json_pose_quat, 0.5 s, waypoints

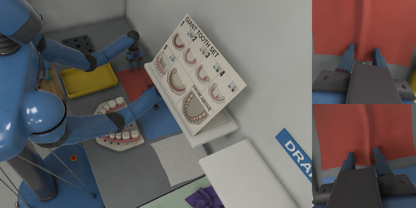R 601 154 19, -1 57 -82, 100 2 0, 46. L 599 364 17, 1 -26 -97, -100 -2 0, 44. Base. Camera 163 -695 1252, 30 50 -81, 92 -38 10
{"right": {"position": [0.601, 0.154, 0.019], "rotation": [0.216, -0.667, -0.681, -0.210], "gripper": 0.046}, "left": {"position": [0.599, 0.364, 0.017], "rotation": [0.089, 0.707, -0.695, 0.093], "gripper": 0.044}, "base": [0.000, 0.000, 0.000]}

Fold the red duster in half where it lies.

{"right": {"position": [0.602, 0.154, 0.017], "rotation": [0.213, -0.669, -0.680, -0.212], "gripper": 0.038}, "left": {"position": [0.599, 0.364, 0.014], "rotation": [0.091, 0.707, -0.694, 0.094], "gripper": 0.039}, "base": [0.001, 0.000, 0.000]}
